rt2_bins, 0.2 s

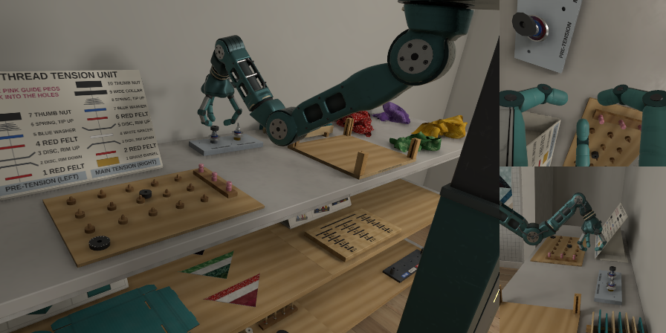R 616 98 125, 1 0 -100, -97 24 -1, 45, tips 0 -31 136, 27 15 136, -27 16 136. Base. Camera -267 725 431, 69 -62 -37, -63 -77 9

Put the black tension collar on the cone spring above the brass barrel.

0 108 161 128 128 127 142 176 128 128 128 128 128 128 128 128 128 128 128 128
